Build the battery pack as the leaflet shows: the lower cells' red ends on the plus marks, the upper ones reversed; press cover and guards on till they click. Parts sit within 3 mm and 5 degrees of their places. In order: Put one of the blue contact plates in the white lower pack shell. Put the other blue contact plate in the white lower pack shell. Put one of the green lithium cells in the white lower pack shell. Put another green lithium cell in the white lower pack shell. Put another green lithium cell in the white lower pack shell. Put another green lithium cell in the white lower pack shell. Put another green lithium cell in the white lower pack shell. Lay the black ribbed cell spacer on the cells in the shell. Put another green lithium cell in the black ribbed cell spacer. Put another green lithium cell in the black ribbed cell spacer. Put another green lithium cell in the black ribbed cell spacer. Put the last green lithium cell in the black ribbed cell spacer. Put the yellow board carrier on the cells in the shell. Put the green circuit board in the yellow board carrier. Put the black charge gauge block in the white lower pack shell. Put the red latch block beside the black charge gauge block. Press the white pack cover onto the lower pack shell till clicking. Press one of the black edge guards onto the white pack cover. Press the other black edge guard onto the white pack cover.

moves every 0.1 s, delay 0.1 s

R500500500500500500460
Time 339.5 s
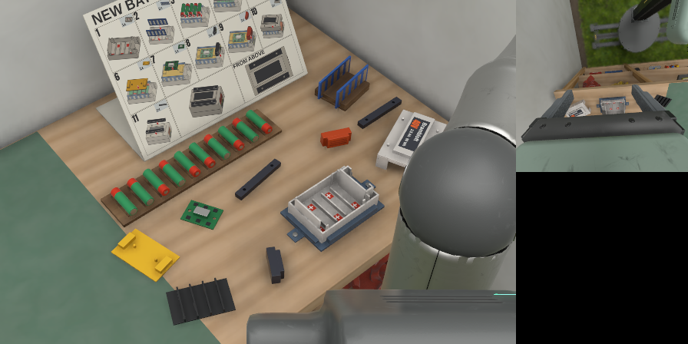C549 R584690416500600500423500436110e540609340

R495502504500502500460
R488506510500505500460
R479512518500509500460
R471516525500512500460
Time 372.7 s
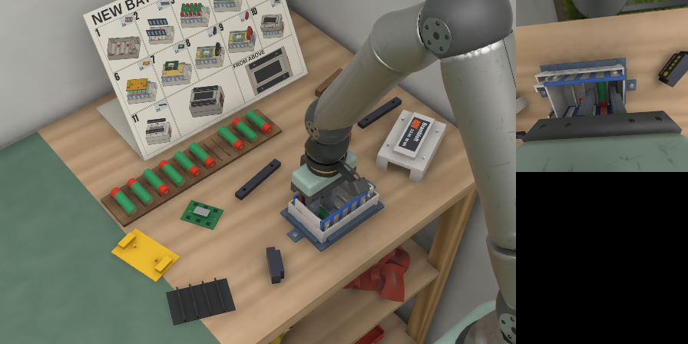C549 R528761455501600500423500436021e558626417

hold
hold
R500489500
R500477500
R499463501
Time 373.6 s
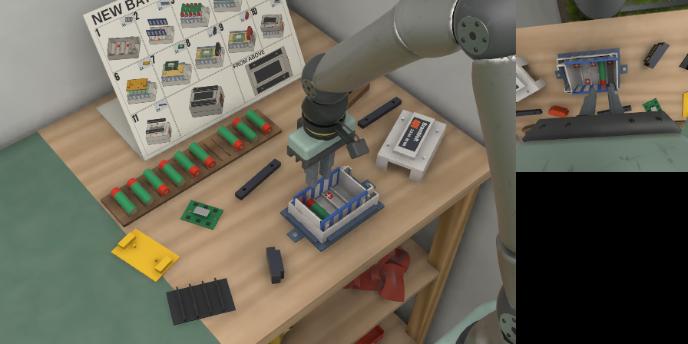C549 R523740462500600500423500436023e563620410

R471497544500499500500
R471501545
R471501545
R471500545
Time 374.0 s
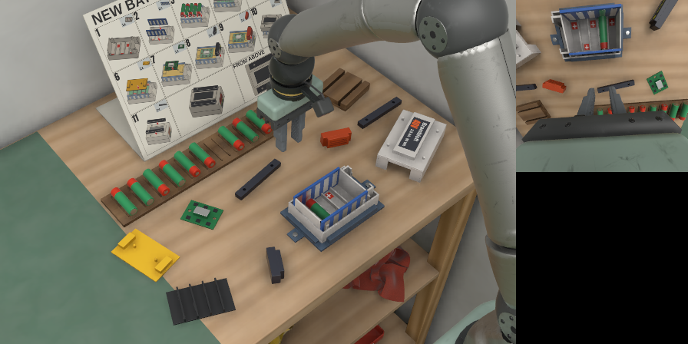C549 R510739481501600499424500436026e555630422

R470501545
R470501545
R472504544
R478519535
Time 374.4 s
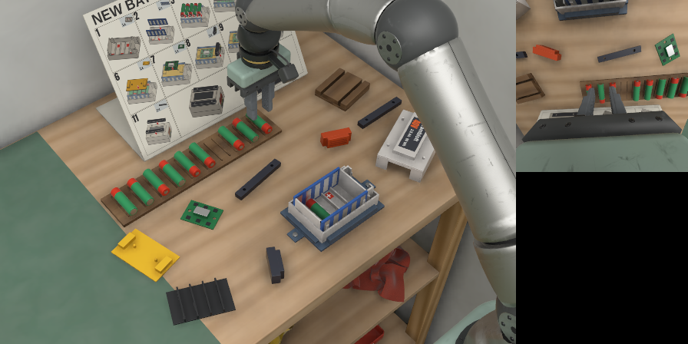C549 R497739501501600499424500436026e547647435

R485534523
R491535512
R497526505
R500514501
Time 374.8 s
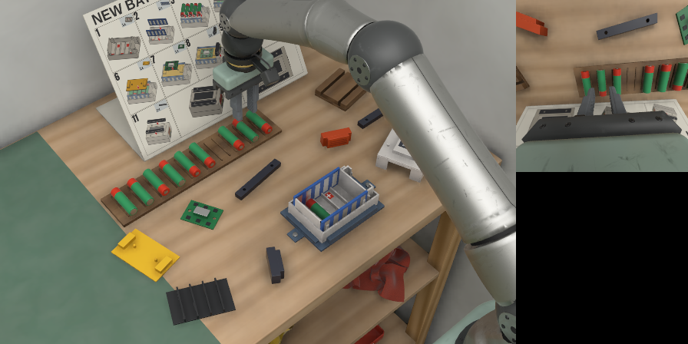C549 R492753508501600499424500436026e542660441

hold
hold
hold
hold
R500508499
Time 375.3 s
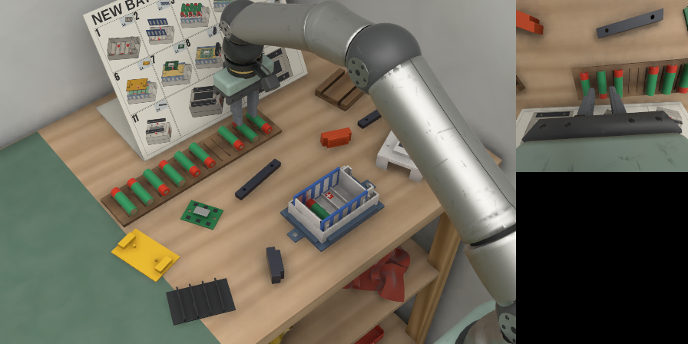C549 R492754508501600499424500436026e542660441

R500516499
R500519499
R500516500
R500510500
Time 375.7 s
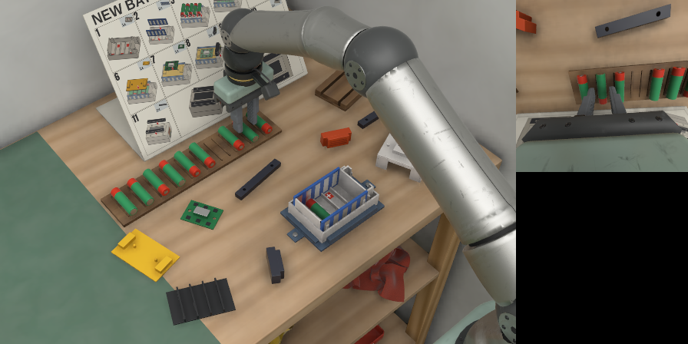C549 R492760507500600499424500436026e541663442

hold
hold
R500500500501500501487
hold
